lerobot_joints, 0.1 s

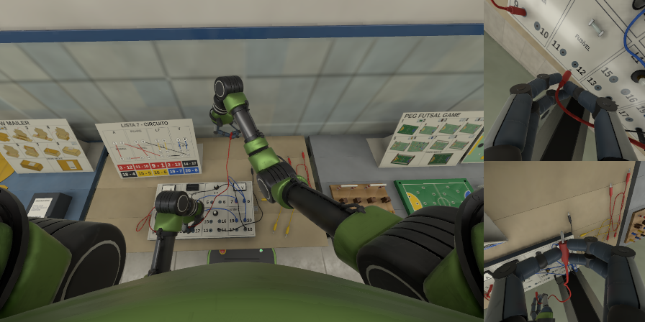R joints -27 36 77 23 -105 134, 565 43 244, -17 -30 -94, -9 -94 32, 6, tips 0 -12 128, 12 12 130, -12 12 130. L joints -4 -34 134 18 -93 136, 210 205 119, -34 22 -92, 53 -76 -38, 0, tips 0 7 143, 12 -12 147, -12 2 141. Torso joints 716. Base. Head 0 62. Camera 95 0 905, 47 0 -88, 0 -100 0
{"right_j1.pos": -27.1, "right_j2.pos": 35.7, "right_j3.pos": 77.3, "right_j4.pos": 22.5, "right_j5.pos": -105.0, "right_j6.pos": 133.8, "right_grip.pos": 5, "right_thumb_x.pos": 0.0, "right_thumb_y.pos": -11.8, "right_thumb_z.pos": 128.1, "right_index_x.pos": 11.5, "right_index_y.pos": 11.6, "right_index_z.pos": 130.1, "right_middle_x.pos": -11.5, "right_middle_y.pos": 12.1, "right_middle_z.pos": 129.8, "left_j1.pos": -4.4, "left_j2.pos": -33.7, "left_j3.pos": 134.0, "left_j4.pos": 17.9, "left_j5.pos": -93.4, "left_j6.pos": 136.1, "left_grip.pos": 0, "left_thumb_x.pos": 0.0, "left_thumb_y.pos": 7.1, "left_thumb_z.pos": 143.4, "left_index_x.pos": 11.5, "left_index_y.pos": -11.9, "left_index_z.pos": 146.6, "left_middle_x.pos": -11.5, "left_middle_y.pos": 2.2, "left_middle_z.pos": 141.4, "t1.pos": 716.4, "forward.pos": 0.0, "left.pos": 0.0, "turn_left.pos": 0.0, "pan.pos": 0.0, "tilt.pos": 62.0}

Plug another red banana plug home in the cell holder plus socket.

{"right_j1.pos": -31.9, "right_j2.pos": 38.5, "right_j3.pos": 71.5, "right_j4.pos": 18.8, "right_j5.pos": -106.6, "right_j6.pos": 137.7, "right_grip.pos": 0, "right_thumb_x.pos": 0.0, "right_thumb_y.pos": -7.2, "right_thumb_z.pos": 126.0, "right_index_x.pos": 11.5, "right_index_y.pos": 8.2, "right_index_z.pos": 128.4, "right_middle_x.pos": -11.5, "right_middle_y.pos": 8.0, "right_middle_z.pos": 127.8, "left_j1.pos": -4.1, "left_j2.pos": -34.3, "left_j3.pos": 132.6, "left_j4.pos": 17.9, "left_j5.pos": -91.8, "left_j6.pos": 135.6, "left_grip.pos": 0, "left_thumb_x.pos": 0.0, "left_thumb_y.pos": -12.7, "left_thumb_z.pos": 132.9, "left_index_x.pos": 11.5, "left_index_y.pos": 18.4, "left_index_z.pos": 129.2, "left_middle_x.pos": -11.5, "left_middle_y.pos": 11.7, "left_middle_z.pos": 135.6, "t1.pos": 716.4, "forward.pos": 0.0, "left.pos": 0.0, "turn_left.pos": 0.0, "pan.pos": 0.0, "tilt.pos": 62.0}
